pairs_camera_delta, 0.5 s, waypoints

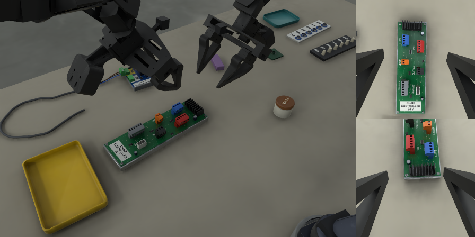R 68 -87 648, -50 82 27, -62 -56 55, 58. L -26 -75 562, 38 41 83, 58 59 -56, 66. Camera 506, 1 -69 -72

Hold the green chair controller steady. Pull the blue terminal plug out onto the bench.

R: position x=+0 y=+0 z=+0 | L: position x=+2 y=+2 z=+3 grip=-12
